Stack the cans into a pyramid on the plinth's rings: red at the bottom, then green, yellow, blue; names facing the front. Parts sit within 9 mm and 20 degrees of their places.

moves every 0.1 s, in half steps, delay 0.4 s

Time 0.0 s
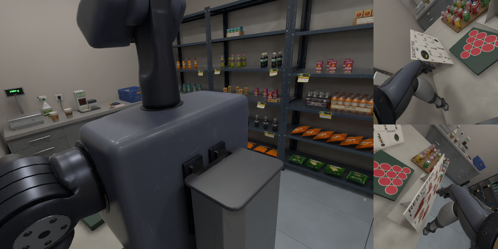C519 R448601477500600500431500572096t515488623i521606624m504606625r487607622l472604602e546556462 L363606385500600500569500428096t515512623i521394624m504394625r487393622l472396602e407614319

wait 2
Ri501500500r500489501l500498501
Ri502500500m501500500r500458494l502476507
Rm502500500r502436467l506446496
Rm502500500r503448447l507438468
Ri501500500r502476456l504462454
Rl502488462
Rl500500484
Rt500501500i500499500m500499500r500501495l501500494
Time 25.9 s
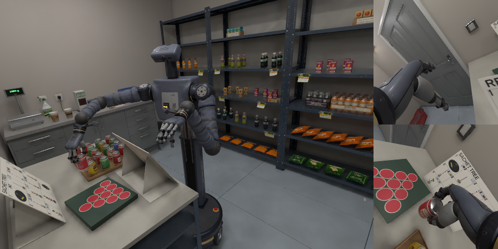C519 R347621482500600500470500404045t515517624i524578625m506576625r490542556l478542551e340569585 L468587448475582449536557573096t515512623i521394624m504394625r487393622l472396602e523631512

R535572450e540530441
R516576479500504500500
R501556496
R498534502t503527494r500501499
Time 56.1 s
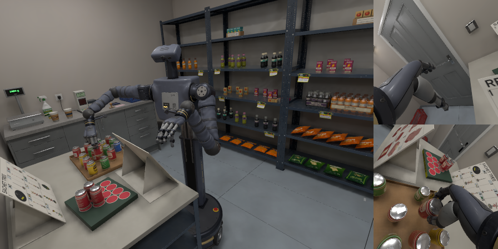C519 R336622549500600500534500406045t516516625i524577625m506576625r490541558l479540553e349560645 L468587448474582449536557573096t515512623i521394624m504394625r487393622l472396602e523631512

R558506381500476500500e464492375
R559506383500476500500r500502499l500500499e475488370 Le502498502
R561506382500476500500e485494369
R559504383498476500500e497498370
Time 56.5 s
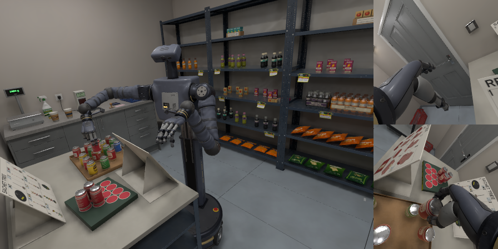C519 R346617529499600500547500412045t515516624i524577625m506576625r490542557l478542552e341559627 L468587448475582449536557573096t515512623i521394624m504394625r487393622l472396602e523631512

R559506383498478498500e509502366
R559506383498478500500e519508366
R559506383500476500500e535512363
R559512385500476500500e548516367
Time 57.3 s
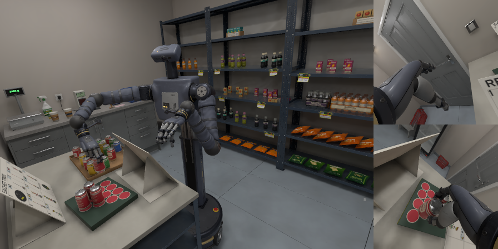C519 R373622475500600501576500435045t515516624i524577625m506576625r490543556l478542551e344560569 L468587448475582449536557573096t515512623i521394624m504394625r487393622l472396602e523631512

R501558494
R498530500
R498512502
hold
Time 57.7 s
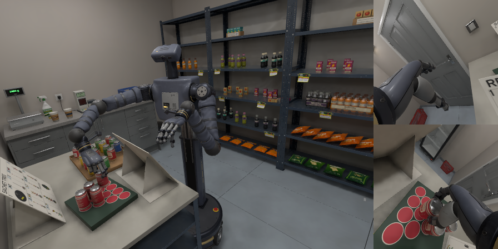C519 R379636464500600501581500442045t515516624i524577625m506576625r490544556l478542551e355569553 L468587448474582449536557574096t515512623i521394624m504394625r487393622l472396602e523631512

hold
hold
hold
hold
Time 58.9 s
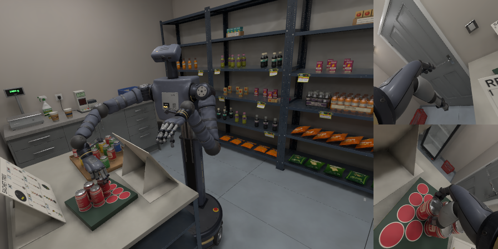C519 R378640464500600500581500441045t515516624i524577625m506576625r490544556l478542551e356572552 L468587448474582449536557573096t515512623i521394624m504394625r487393622l472396602e523631512

R502504500t500499500i500501500m500501500
Rt499498500i500502500m500502500
Rt499497500i500503500m500503500
Rt500496500i500504500m500504500
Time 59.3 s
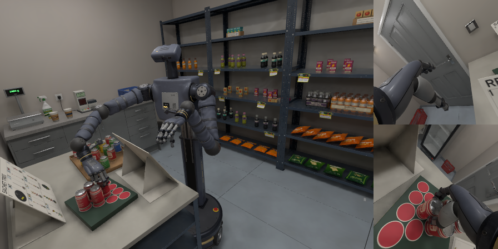C519 R378643463500600500581500441046t516516624i524577625m506576625r490544556l478542551e357574551 L468587448474582449536557573096t515512623i521394624m504394625r487393622l472396602e523631512

Rt500495500i500505500m500505500r500498504l500499504
Rt500497500i500503500r500499503l500499503
Rt500501500i500501500m500501500r500498506l501498506
R498490502t500499500i500502500m500503500r500499503l501500503
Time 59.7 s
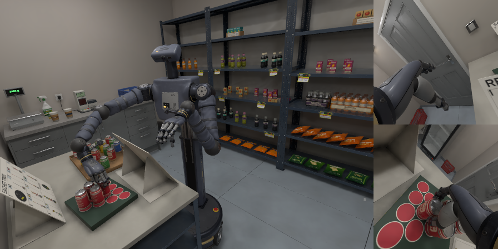C519 R378643463500600500581500441053t515512624i524580625m506580625r490544556l478542551e358575551 L468587448474582449536557573096t515512623i521394624m504394625r487393622l472396602e523631512

R498476502l500500503
R498456502m500502500r500500502l500500502e489468504
R498438502
R491446516500498500500r500500502
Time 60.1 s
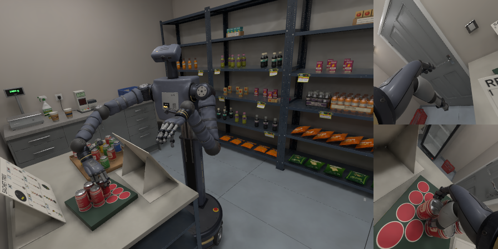C519 R377642464500600500581500441059t515510624i524584625m506584625r490541562l478540556e357574551 L468587448474582449536557573096t515512623i521394624m504394625r487393622l472396602e523631512

R481474536500496500500r500500502l501500501
R464496566500492500500r500500502
R448506591500486500500
R440510609502484500500r500499501l500499501e454498588
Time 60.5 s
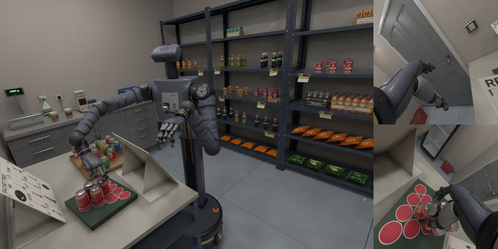C519 R376631466500600500582500442062t515509624i524585625m506585625r490541564l478540558e354568554 L468587448474582449536557574096t515512623i521394624m504394625r487393622l472396602e523631512

R439510616502484500500r500499501e459494593
R439508616500482500500e466494596
R439510616500482500500
R437510614502484500500
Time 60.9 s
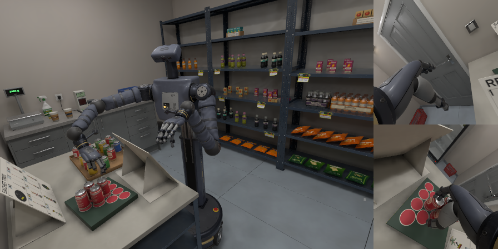C519 R365632486500600500587500450062t515508624i524585625m506585625r490541565l479539559e345567569 L468587448474582449536557573096t515512623i521394624m504394625r487393622l472396602e523631512

R437510614502484500500
R437510616502482500500
R437508616502482500500e496490576
R437510616502484500500e499486569
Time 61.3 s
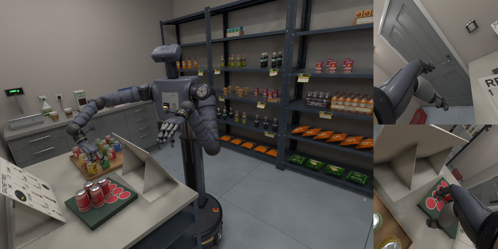C519 R353634508499600499592500460062t515508624i524585625m506585625r490540566l478539560e338567590 L468587448474582449536557573096t515512623i521394624m504394625r487393622l472396602e523631512

R438510614500484500500
R438510614502482500500
R437508614502482500500
R439508607502484500500
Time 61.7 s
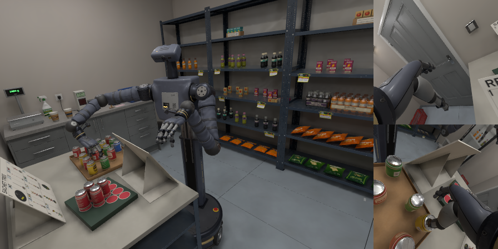C519 R338636536500600500596500474062t515508624i524585625m506585625r490540566l478539560e337565608 L468587448474582449536557573096t515512623i521394624m504394625r487393622l472396602e523631512

R446508598502486500500
R461506573500490500500
R477504541500494500500
R491502516
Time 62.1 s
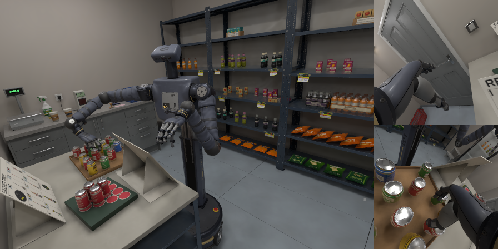C519 R326638558500600500599500485062t515508624i524585625m506585625r490540566l478539560e339564620 L468587448474582449536557573096t515512623i521394624m504394625r487393622l472396602e523631512

hold
hold
hold
hold
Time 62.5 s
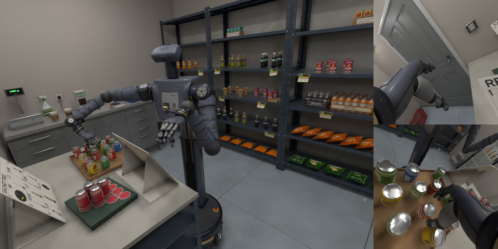C519 R320639569500600499599500490062t515508624i524585625m506585625r490540566l478539560e340564624 L468587448474582449536557573096t515512623i521394624m504394625r487393622l472396602e523631512

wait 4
R500520500
R500540500t500501500i500499500m500499500
R502544500
R500534500t500504500i500496500m500496500
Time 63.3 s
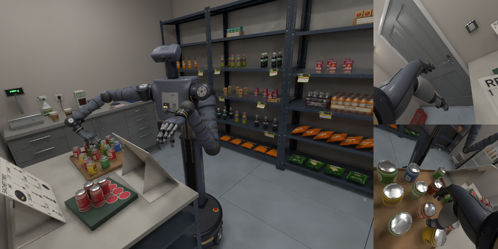C519 R320639568500600500599500490062t515508624i524585625m506585625r490540566l478539560e340564624 L468587448474582449536557573096t515512623i521394624m504394625r487393622l472396602e523631512

R500520500t500512500i500488500m500488500
R500508500t500512500i500488500m500488500
Rt500511500i500489500m500489500
Rt500504499i499499499m500499499
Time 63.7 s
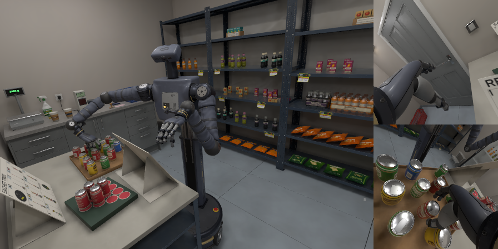C519 R320647568500600500599500490060t515509624i524584625m506584625r490540566l478539560e339566621 L468587448474582449536557573096t515512623i521394624m504394625r487393622l472396602e523631512

Rt501515498i498495499m500496498r500501498l501501498
Rt502526495i498491498m500491497r500500497
Rt502526494i499488498m499489497l501500497
Rt502527494i499485498m499486497r500500497l501500497
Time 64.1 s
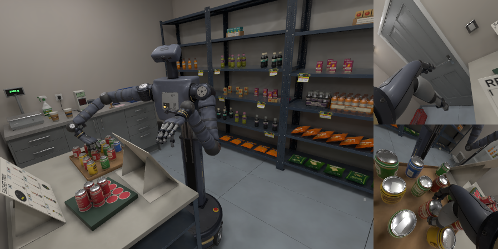C519 R320648568500600500599500490047t515514625i525576626m506576626r490540566l478539560e339567621 L468587448474582449536557573096t515512623i521394624m504394625r487393622l472396602e523631512

R502492500m500486496r500500497
R502480500r500500497l500500498
R502450498i498485497r500500497l500500498
R506414491500502500500
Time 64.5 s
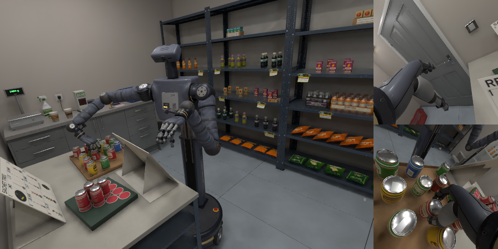C519 R320648568500600500599500490045t515517624i524577625m506577625r490540563l479539557e339567621 L468587448474582449536557573096t515512623i521394624m504394625r487393622l472396602e523631512

R521392470500508500500r500501497l500501498
R540390441502514500500
R555414414502520500500e493484487
R565448394500526500500i498486497r499501499l500501498e490488467
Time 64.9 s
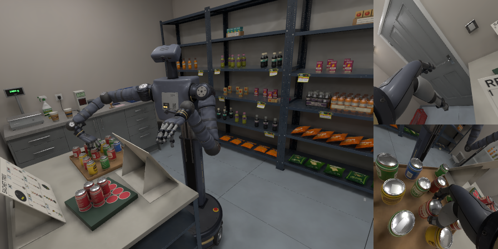C519 R320638567500600500599500489045t515516625i524577626m506576625r490540559l479539554e340564624 L468587448475582449536557573096t515512623i521394624m504394625r487393622l472396602e523631512

R569476385500530500500
R571488384500530500500
R571492384498528500500r500501499l500501499
R572492386498528498500
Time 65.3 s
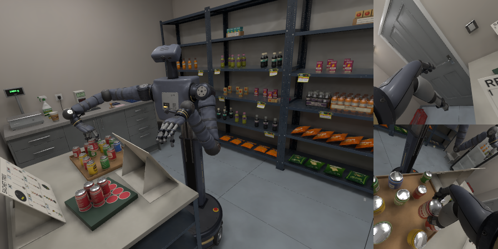C519 R329621554500600500598500478045t515516625i524577626m506576625r490541557l479540553e339561622 L468587448474582449536557573096t515512623i521394624m504394625r487393622l472396602e523631512

R573492384498530498500e495500430
R573494384498530500500e498494425
R571494384498530500500
R571494384498530500500
